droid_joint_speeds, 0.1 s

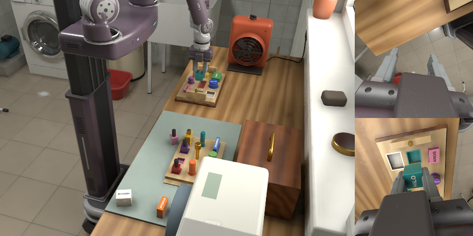R joints -49 50 30 78 0 21 137, 336 127 974, 0 0 -100, -100 -3 0, 32. L joints 58 27 31 107 1 15 -94, 234 471 1060, 0 -1 -100, -58 -82 1, 60. Torso joints 920. Base. Camera 635 -1183 1722, -23 77 -60, 95 30 1

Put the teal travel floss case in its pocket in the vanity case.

[-0.02, 0.11, 0.00, -0.08, -0.01, -0.02, 0.02, 1.00, 0.01, 0.02, -0.01, -0.02, 0.01, 0.02, -0.01, 0.36, -0.001, 0.000, 0.000, 0.00]
